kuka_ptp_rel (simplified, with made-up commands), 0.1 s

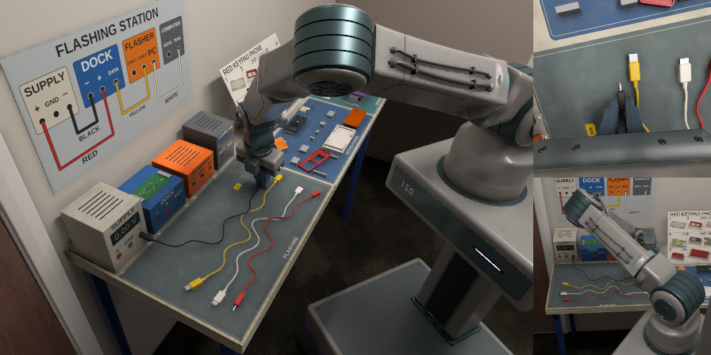R joints 6 69 -49 110 66 39 56, 360 -342 15, -16 -9 -98, -51 86 1, 9. Torso joints 507. Base. Camera 717 326 666, -37 -67 -64, -89 44 5

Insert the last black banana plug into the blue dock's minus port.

PTP_REL {A1 -0.60, A2 -1.03, A3 -0.74, A4 0.54, A5 -0.92, A6 0.44, A7 0.00}
GRIP(0.3)
